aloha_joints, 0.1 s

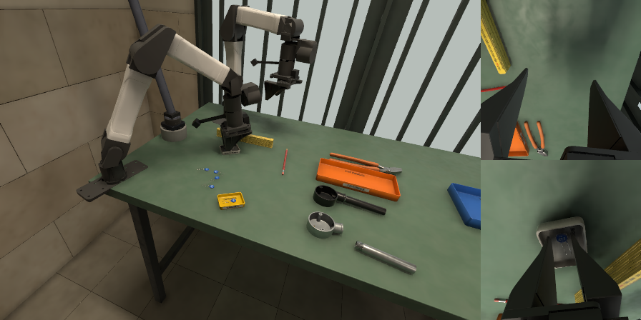R joints 62 27 94 50 92 12, 236 33 817, 11 12 -99, -76 65 0, 24. L joints 2 -4 99 84 90 -1, 270 291 960, 0 0 -100, 5 100 0, 75. Camera 678 -583 1272, -44 71 -55, 83 55 6
[0.041, -0.063, 1.732, 1.469, 1.569, -0.009, 1.00, 1.078, 0.475, 1.636, 0.876, 1.608, 0.215, 0.32]

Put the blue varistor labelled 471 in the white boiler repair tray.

[0.041, -0.063, 1.732, 1.469, 1.569, -0.009, 1.00, 1.078, 0.475, 1.626, 0.903, 1.608, 0.215, 0.37]
